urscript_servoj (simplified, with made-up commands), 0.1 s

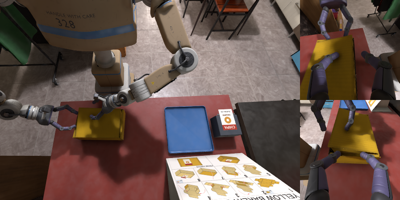R joints 68 43 -99 88 -26 23 139, 410 -116 98, 5 80 -60, 100 -6 0, 51, tips 0 -32 146, 0 35 147. L joints 65 27 -92 94 -32 4 141, 367 -21 113, 0 -79 -61, -100 5 -6, 58, tips 0 38 146, 0 -37 147. Torso joints 617. Base. Camera 603 218 800, -37 7 -93, 6 100 5
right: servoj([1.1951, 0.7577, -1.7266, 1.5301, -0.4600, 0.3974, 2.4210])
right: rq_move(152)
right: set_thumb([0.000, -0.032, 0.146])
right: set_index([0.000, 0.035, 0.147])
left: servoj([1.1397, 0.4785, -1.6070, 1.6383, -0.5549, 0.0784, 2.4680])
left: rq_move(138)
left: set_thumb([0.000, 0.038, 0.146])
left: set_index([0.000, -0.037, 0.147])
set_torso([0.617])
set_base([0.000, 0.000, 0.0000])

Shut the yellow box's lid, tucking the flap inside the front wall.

right: servoj([1.1913, 0.7539, -1.7307, 1.5323, -0.4628, 0.3838, 2.4194])
right: rq_move(157)
right: set_thumb([0.000, -0.033, 0.146])
right: set_index([0.000, 0.032, 0.147])
left: servoj([1.1414, 0.4643, -1.6057, 1.6045, -0.5821, 0.1253, 2.4912])
left: rq_move(170)
left: set_thumb([0.000, 0.037, 0.146])
left: set_index([0.000, -0.032, 0.146])
